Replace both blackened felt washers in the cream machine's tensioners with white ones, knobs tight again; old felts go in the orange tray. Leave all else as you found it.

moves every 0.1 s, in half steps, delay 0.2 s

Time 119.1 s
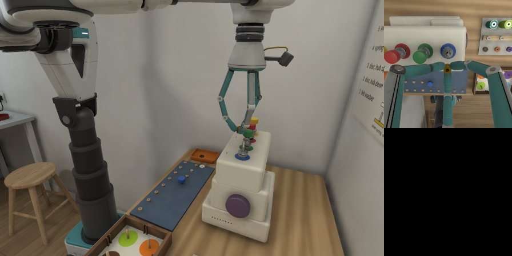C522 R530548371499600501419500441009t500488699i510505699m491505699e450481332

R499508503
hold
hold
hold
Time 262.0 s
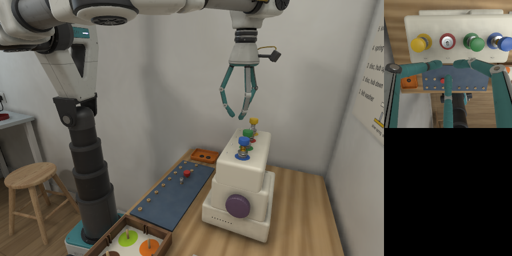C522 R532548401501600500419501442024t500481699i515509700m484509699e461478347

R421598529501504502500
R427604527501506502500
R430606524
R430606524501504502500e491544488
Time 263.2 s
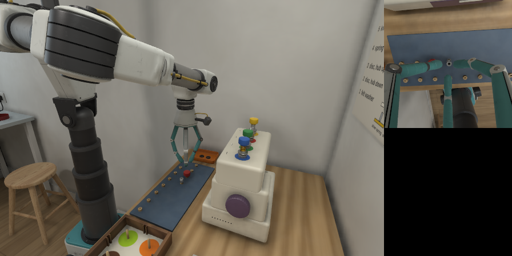C522 R492600414500600500415500448024t500481699i515509700m484509699e455501338

R495524504
hold
hold
hold
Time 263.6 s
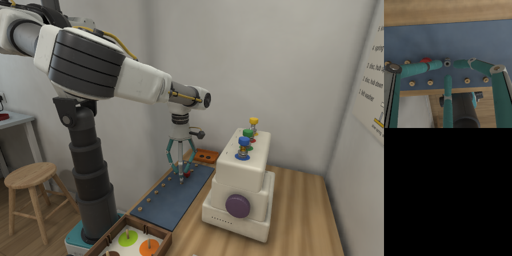C522 R489611416500600500415500448024t500481699i515509700m484509699e455507340

R499504503
R499512503
R499522503
R499528503
R499530503
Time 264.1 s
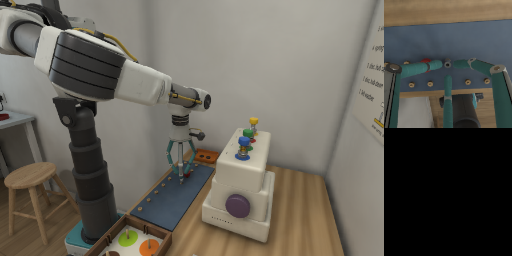C522 R489612416500600500415500448024t500481699i515509700m484509699e455508340

R499526503
R498518501
hold
hold
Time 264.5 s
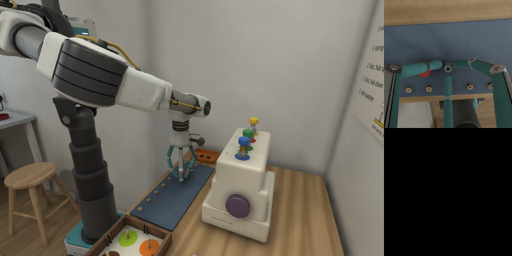C522 R489618416500600500415500448024t500481699i515509700m484509699e455511341

Rt500502500i497499500m502499500
Rt500504500i496498500m504498500
Rt500504500i496497500m504498500
Rt500504500i496497500m504498500
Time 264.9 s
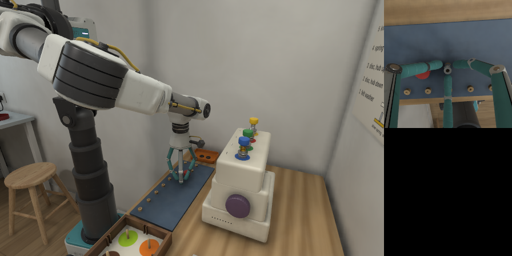C522 R489619416500600500415500448021t500482699i514508700m485509699e455512341

Rt500504500i496497500m504498500
Rt500504500m504498500
Rt500501500i498499500m501499500
Rt500504498i493496497m506496497
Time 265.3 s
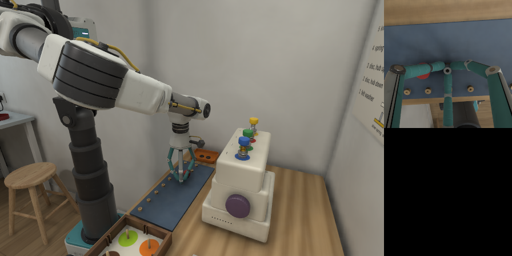C522 R489619416500600500415500448012t500487699i510505700m489506700e455512341

Rt500508497i488493495m511494495
Ri489494495
hold
Rm509495497
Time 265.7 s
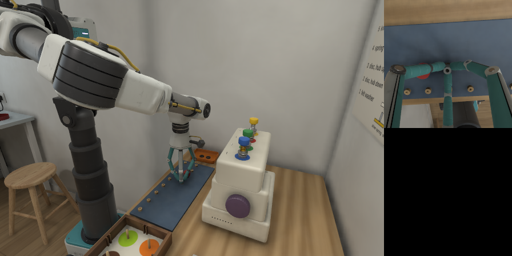C522 R489619416500600500415500448009t500488699i509505699m490505699e455512341

Ri491494496
hold
hold
R499470503
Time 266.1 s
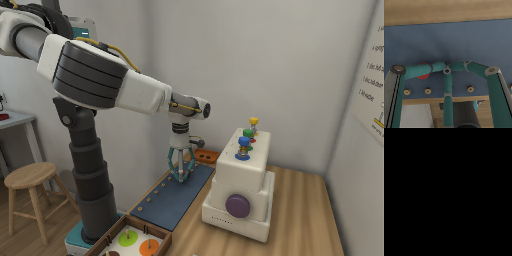C522 R489619416500600500415500448009t500488699i508505699m491506699e455512341

R501442502
R506416500
R514406497i492493496m509494496e501446485
R533394492
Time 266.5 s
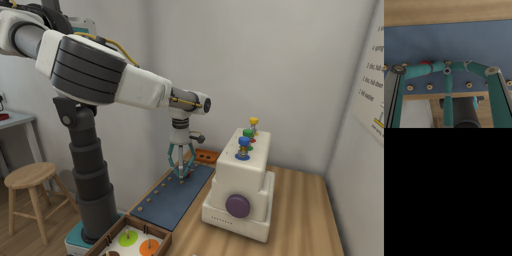C522 R489615416500600500415500448009t500488699i508505699m491506699e455510340

R553388487
R564384483501498502500
R569382479
R569382479500496500500
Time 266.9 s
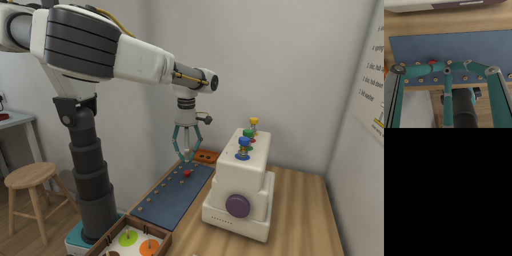C522 R496594414501600500415501448009t500488699i508505699m491505699e455500338

R569382479498496501500
R568382482498494501500
R570382481
R572386480499496498500
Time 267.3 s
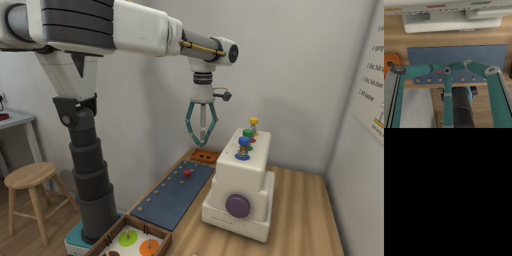C522 R508574409500600500416500446009t500488699i508505699m491505699e456490338

R576392476499496498500
R589410470500494500500
R601430463
R606460459500496500500
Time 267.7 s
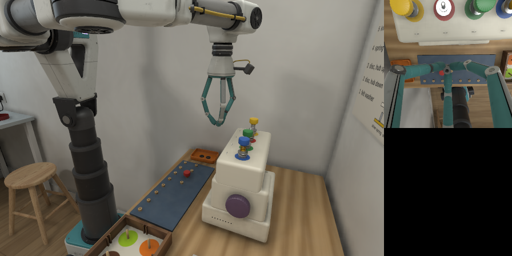C522 R522554405500600500418500443009t500488699i508505699m491505699e458481342

R600486459i492492497m508494497
R572512469
R541530483499498496500
R517530494
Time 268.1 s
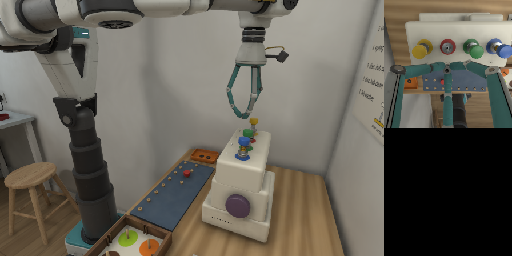C522 R540548398499600501419499441009t500488699i509504699m491505699e464479351

R504520499
hold
R497502503
hold
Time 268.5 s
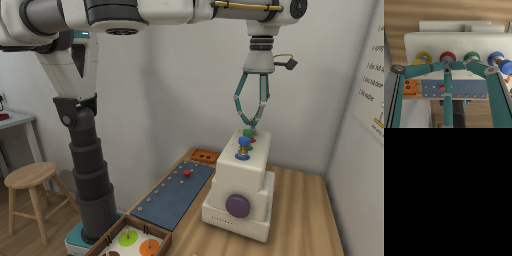C522 R544552396500600500419500441009t500488699i509504700m491505699e465481353

hold
hold
R496502501
R496504501
R496508501
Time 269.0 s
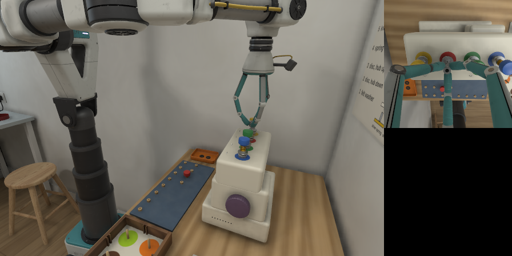C522 R544553396500600500419500441009t500488699i509504700m491505699e465481353

R497508503
hold
hold
hold
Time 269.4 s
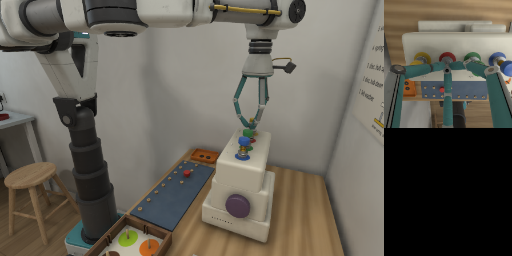C522 R544555396500600500419500441009t500488699i509504700m491505699e465482353

R499506503
R499516503
R499526503
R499524503t500506498i493495497m506496498
R497516503t500502499i498498499m502498499
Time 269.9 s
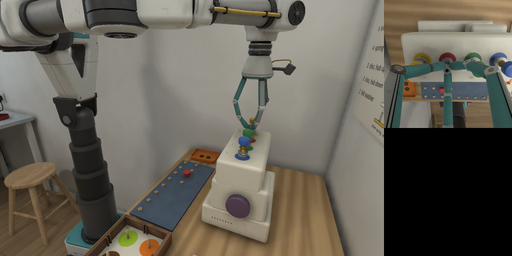C522 R544556396500600500419500441009t500488699i509504700m491505699e465483353

R497506503t500499500i501500500m499500500
Rt500499500i501501500m499501500
Rt500498500i502501500m499501500
Rt500498500i502501500m498501500
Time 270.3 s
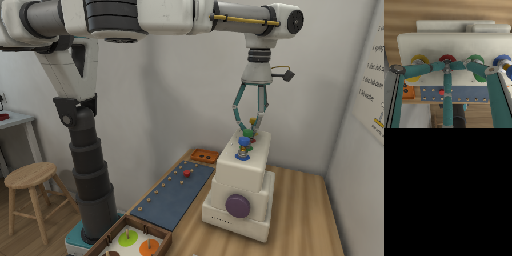C522 R544560396500600500419500441011t500487699i509505700m490505699e465485353

Rt500496500i505503500m496502500
Rt500497500i505503500m496502500
Ri504503500m497502500
hold
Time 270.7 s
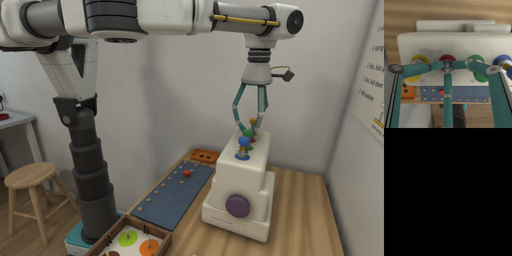C522 R544560396500600500419500441017t500484699i512506700m487507699e465485353

hold
hold
R499486503
R499472503
R499458503
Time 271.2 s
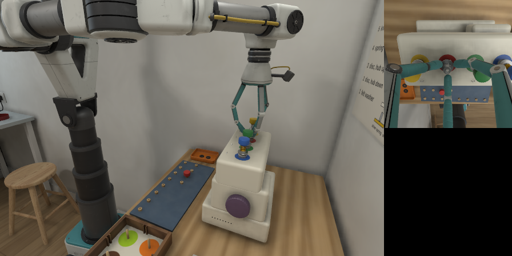C522 R544560396500600500419500441024t500482699i516509700m484509699e465485353

R497450503e500470506
R491448505e501470504
R478448510t500497500i502501500m497502500
R449464523t500494500i505503500m495503500
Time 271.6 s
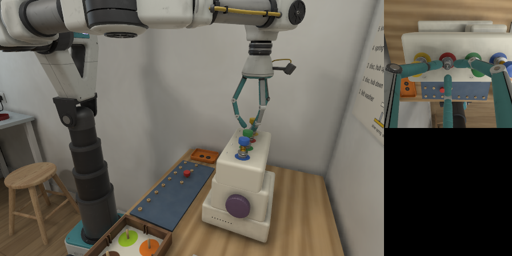C522 R544555396500600500419500441024t500482699i516509700m484509699e465482353

R423482535
R402510547
R398532552
R407560553
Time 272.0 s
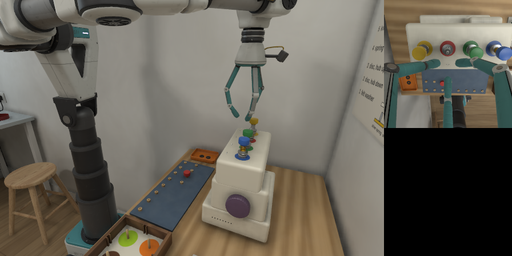C522 R539548398501600500419501441032t500477699i519511700m481511699e462477349

R418582549
R428598548
R436604545
R439606544
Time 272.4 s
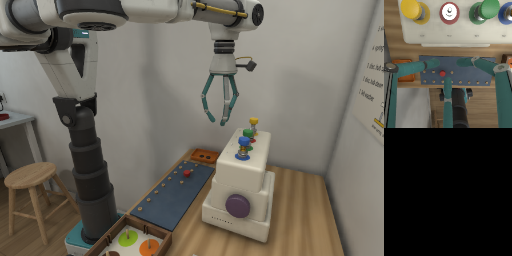C522 R520557408501600500419501441035t500476699i521512700m479512699e459481343

R439608544
R441606543e507550512
R439608544
R441606543
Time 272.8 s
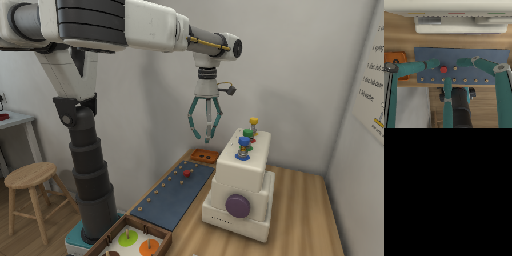C522 R509576415500600500419500441035t500476699i521512700m479512699e459490343

R441606543
R450602538
R462594529500500500500
R475574518
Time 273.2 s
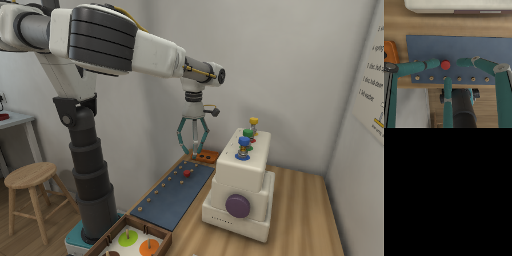C522 R500593422500600500419500441035t500476699i521512700m479512699e461500346

R488550509
R495524504
hold
hold
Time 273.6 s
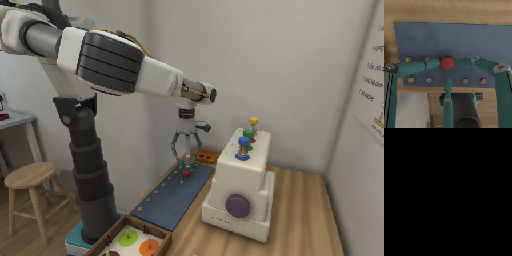C522 R494610426500600500419500441035t500476699i521512700m479512699e461508349

hold
R499516503
R499532503
R499540503
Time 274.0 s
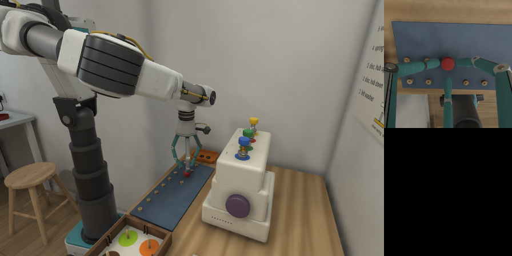C522 R494611426500600500419500441035t500476699i521512700m479512699e461509349

R501532502
R501518502
hold
hold
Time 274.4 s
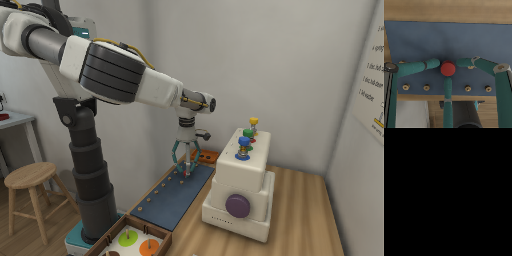C522 R494618426500600500419500441035t500476699i521512700m479512699e461512350

Rt500502500i497498499m502499500
Rt500504500i495497499m504498500
Rt500504500i495497500m504498500
Rt500504500i496498500m504498500
Rt500504500i496498500m504498500
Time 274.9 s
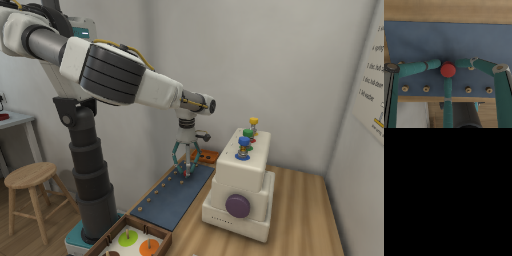C522 R494618426500600500419500441029t500479699i518510699m482510699e461513351

Rt500501500i499500500m501500500
Rt500504499i493496498m507496498
Rt500509497i486492495m513492495
Rt500513496i482489493m518490493
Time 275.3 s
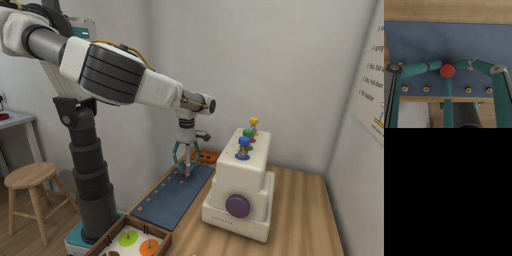C522 R494618426500600500419500441025t500481700i516509700m484510700e461513351

Ri483490493m516490493
Rt500512496
Rm515490494
hold
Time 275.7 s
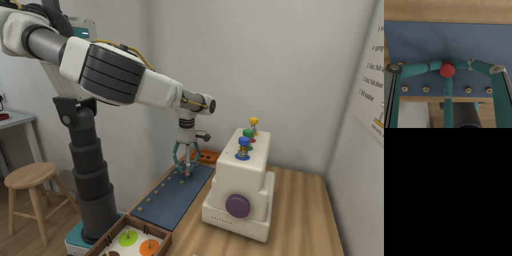C522 R494618426500600500419500441021t500482699i514508699m486509699e461513351

hold
R499470503
R499444503
R502420499e503452484
R509414495500498500500
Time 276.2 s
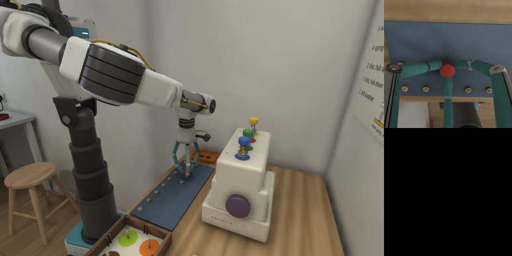C522 R494617426500600500419500441021t500482699i514508699m486509699e461512350

R524406483498486501500
R537400474498470501500
R548396468500446500500
R552394466500426500500
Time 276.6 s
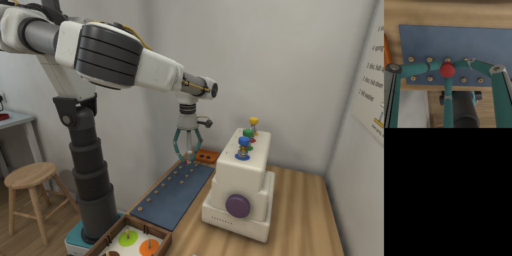C522 R495605425501600500420500440021t500482699i514508699m486509699e461503348

R553394464500406500500
R553394464498392501500
R553396464500382500500
R555394463500374500500i485489493m514489494
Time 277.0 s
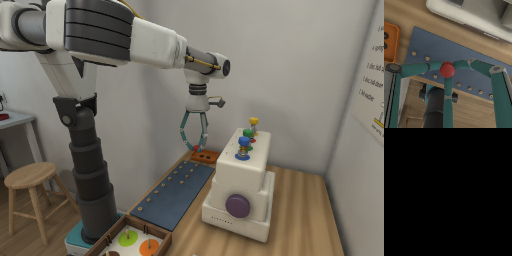C522 R505584418501600500452500413021t500482699i514508699m486509699e460493344

R553394464500370500500
R555396465498368501500
R561402463498368501500
R568410460500372500500
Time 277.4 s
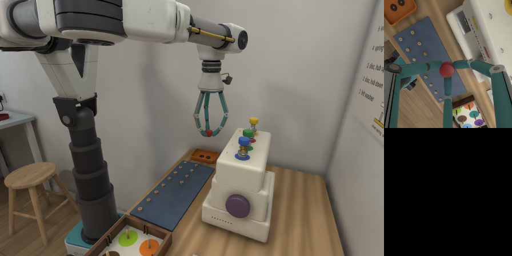C522 R515566411500600501524500403021t500482699i514508699m485508699e459485342

R582430455500378500500
R592452454500386500500
R594476459499398498500
R587494464499414498500
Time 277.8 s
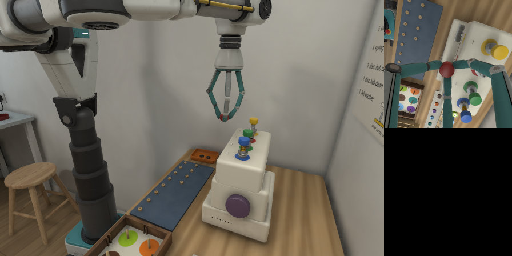C522 R527550404500600501586501448021t500482699i514508699m485508699e460479345

R559514476499440498500
R531528486499466498500
R511528496
R502520499499494498500i486490494m515491494
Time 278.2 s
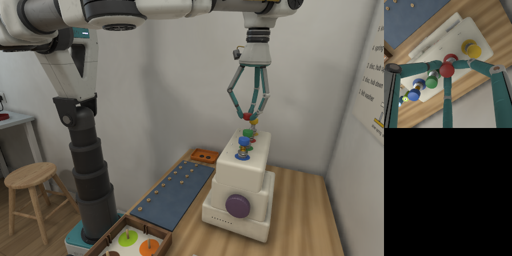C522 R541548397499600501600501496021t500482699i514508699m485508699e465480353

hold
R497502503497500499500
hold
hold
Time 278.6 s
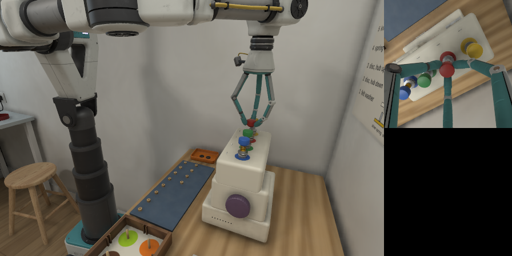C522 R544552396500600501600500507021t500482699i514508699m485508699e465482353

hold
hold
R499500504
R500504506
R499506504
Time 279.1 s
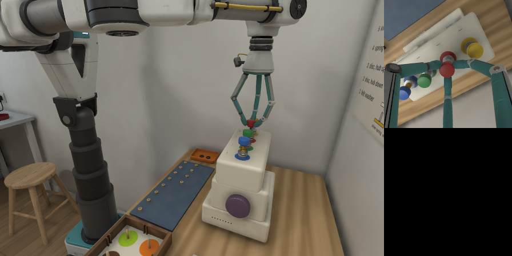C522 R544553396500600500600500506021t500482699i514508699m486508699e465482353

R499506503
Ri486489494m514489494
hold
hold
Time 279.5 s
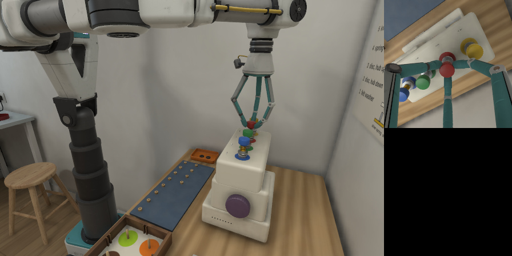C522 R544554396500600500600500506021t500482699i514508699m486508699e466482354

R499500503
R499502503500506500500
R499502503500544500500
R498500501500586500500e500496500
R496498501500616500500
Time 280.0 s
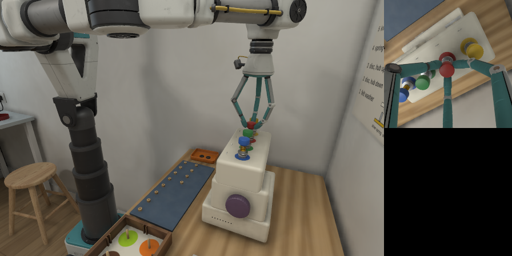C522 R544554396500600500600500505021t500482699i514507699m485508699e466483354

R496498501500626500500
R496498501500630500500
R496498501500630500500
R496498501500630500500
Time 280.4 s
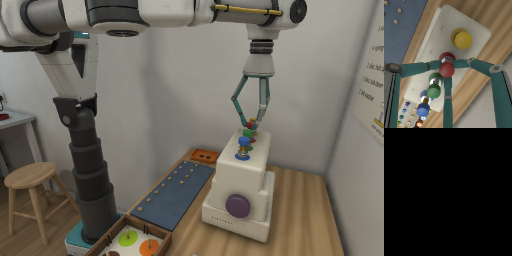C522 R544555396500600500585500448021t500482699i515507699m486508699e466482354

R496498501500630500500t500513496i485491495m512489495
R497498503500630500500
R497498503500630500500
R497500503498630501500
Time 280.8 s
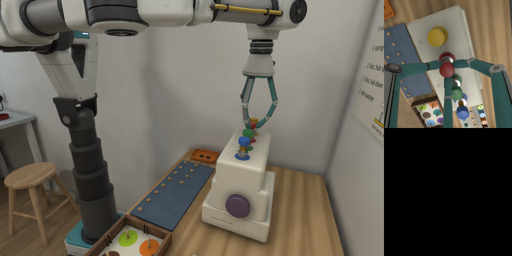C522 R544555396500600500522500403021t500481699i515507699m486508699e465482353

R497500503498630501500
R497498503498630501500
R497498503499630498500
R497498503499630498500m513488494e500494500
